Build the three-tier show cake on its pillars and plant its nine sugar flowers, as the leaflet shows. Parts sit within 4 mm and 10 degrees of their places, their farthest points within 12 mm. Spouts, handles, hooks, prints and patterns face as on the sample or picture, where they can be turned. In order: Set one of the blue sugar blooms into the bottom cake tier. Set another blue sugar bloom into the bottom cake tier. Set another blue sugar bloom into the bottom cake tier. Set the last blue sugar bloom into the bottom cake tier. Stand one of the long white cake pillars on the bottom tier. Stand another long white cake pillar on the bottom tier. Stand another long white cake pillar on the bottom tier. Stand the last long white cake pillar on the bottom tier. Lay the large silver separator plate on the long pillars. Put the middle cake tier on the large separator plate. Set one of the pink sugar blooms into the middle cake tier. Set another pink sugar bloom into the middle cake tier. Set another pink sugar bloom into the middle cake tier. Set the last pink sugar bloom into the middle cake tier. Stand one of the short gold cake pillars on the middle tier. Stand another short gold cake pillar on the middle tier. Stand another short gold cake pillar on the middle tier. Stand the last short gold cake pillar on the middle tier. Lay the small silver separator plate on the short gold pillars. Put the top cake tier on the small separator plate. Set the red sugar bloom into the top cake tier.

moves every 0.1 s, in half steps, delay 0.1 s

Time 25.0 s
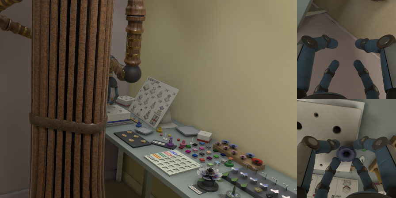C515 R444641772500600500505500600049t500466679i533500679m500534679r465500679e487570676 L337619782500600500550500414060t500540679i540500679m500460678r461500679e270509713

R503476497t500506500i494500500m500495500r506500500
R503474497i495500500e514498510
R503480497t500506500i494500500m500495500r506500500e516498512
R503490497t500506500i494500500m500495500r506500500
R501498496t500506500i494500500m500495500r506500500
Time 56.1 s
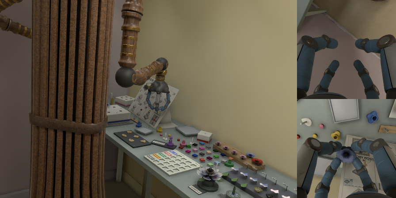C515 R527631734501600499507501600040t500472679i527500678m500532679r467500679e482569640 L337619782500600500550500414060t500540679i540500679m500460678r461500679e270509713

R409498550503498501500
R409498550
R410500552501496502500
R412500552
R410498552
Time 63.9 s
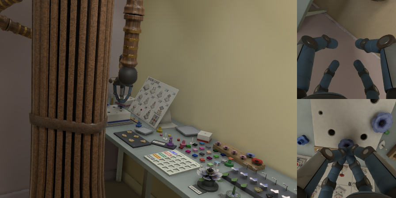C515 R470635767500600500503500600000t500492679i511500680m500508680r489500680e483571664 L337619783500600500550500414060t500540679i540500679m500460679r461500679e270508713

Rm500494497
Rt500504497m500494496r506500496
Rt500504497r506500496
hold
Ri494501496
Re501508504 L501496497e498504501
Rt500504498e501516504 Le496508501
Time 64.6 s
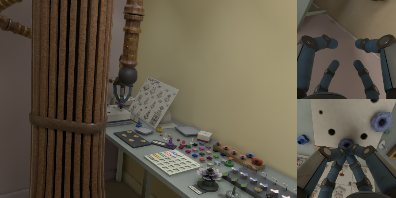C515 R470635767500600500503500600000t500491679i513501680m500510680r487500680e483571664 L337619782500600500550500414060t500540679i540500679m500460678r461500679e270508713

R501498497i494501497r506500497e500524506 Le494512502
Re500528506 Le492514502
Rm499494497e501532508 Le492516502
Ri494501497e499536509 Le492516501
Re499538511 Le492520501
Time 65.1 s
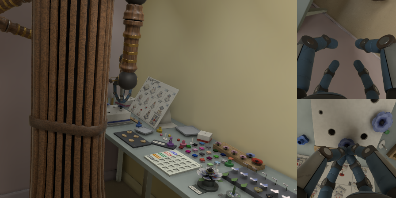C515 R470635767500600500502500600000t500491679i513501680m500510680r487500680e483578664 L336619783500600500550500414060t500540679i540500679m500460678r461500679e268512713

Re500540513 Le492520502
Re500540513 Le490518503
Rr505499497e500540515 Le492520502
Rt500503498i495501497m500495497e500536515 Le494518502
Re500532515 Le494516502
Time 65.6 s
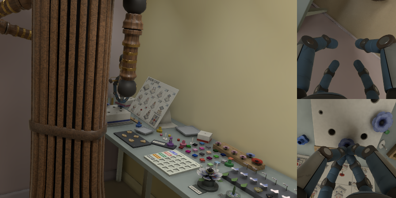C515 R470635767500600500502500600000t500491679i513501680m500510680r487500680e483589666 L337619782500600500550500414060t500540679i540500679m500460678r461500679e266517713

Rm500495496e500528513 L501500497e494514502
R501500497e499522511 Le497512503
R503502497m500495497r505500497e501514508
Re500508506
Ri495500497
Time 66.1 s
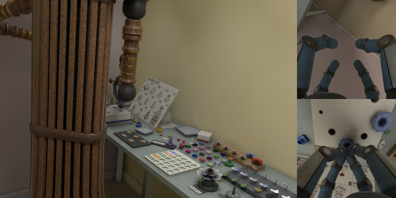C515 R470635767500600500502500600000t500491679i513501679m500510679r487500679e483596668 L337619783500600500550500414060t500540679i540500679m500460678r461500679e264521713

hold
hold
R513500487t500503498
R530500476501502502500t500496499i502500499m500502499r498500499
R556502459t500485500i516500501m500518501r484500501
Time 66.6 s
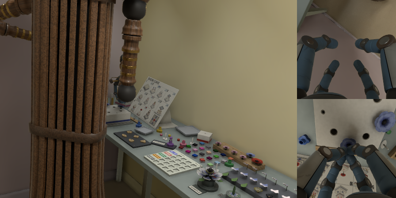C515 R472635766500600500503500600000t500491679i513501679m500510679r487500679e483596667 L337619783500600500550500414060t500540679i540500679m500460679r461500679e264521713

R578504448500502500500t500475501i527501501m500524500r473500501
R590506440t500474501i525500501m500527501r475500501
R591506437500504500500t500483500i516500500m500518500r485500500
R591504437i506500499m500509500
R591504437499504498500t500499500i501500500r499500500
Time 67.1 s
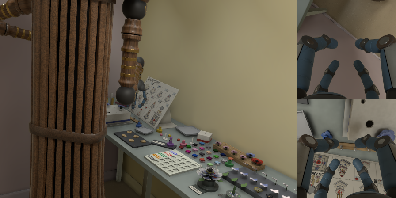C515 R494636751499600501505500600056t500462679i539501679m500537679r461500679e483596653 L337619782500600500550500414060t500540679i540500679m500460678r461500679e264521713

R591506437499504498500i499500500r501500500
R592506439499504498500
R594506438499504498500m500499500
R593504437499504498500i499499500
R591504437499504498500t500501500r501500500
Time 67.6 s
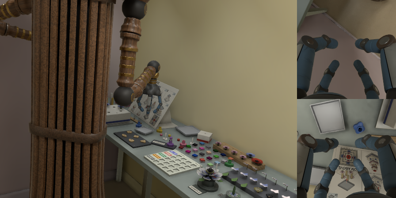C515 R520638734499600501509499600057t500462679i539501679m500539679r461500679e482594641 L337619782500600500550500414060t500540679i540500679m500460678r461500679e264521713

R591506437497504499500
R591506437497504499500i499500500m500499500
R592504439499504498500
R591504437499506498500
R591506437
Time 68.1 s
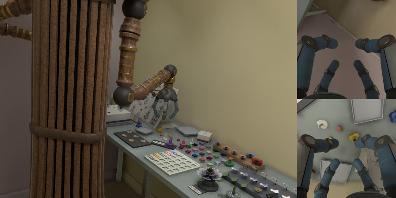C515 R545639717499600500512500599055t500463679i538500679m500537679r462500679e481594639 L337619782500600500550500414060t500540679i540500679m500460678r461500679e264521713

R592506439499504498500
R592504439499506498500
R591504437
R592506439499504498500
R592506439499506498500
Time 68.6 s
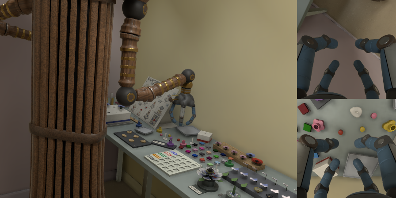C515 R570641700499600500516500599055t500463679i538500679m500537679r462500679e484595646 L337619782500600500550500414060t500540679i540500679m500460678r461500679e264521713

R592506439
R592504439499504498500
R592504439499504498500
R592504439497504497500
R594504438497506497500
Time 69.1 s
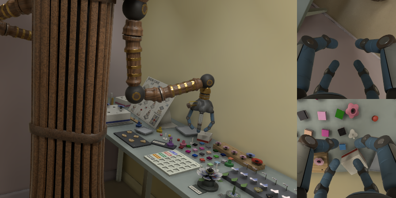C515 R595642683498600501520499598055t500463679i538500679m500537679r462500679e495596664 L337619782500600500550500414060t500540679i540500679m500460678r461500679e264521713

R594504438
R592504439497504499500
R594504438497504497500
R594504438497504497500
R592504439497504497500
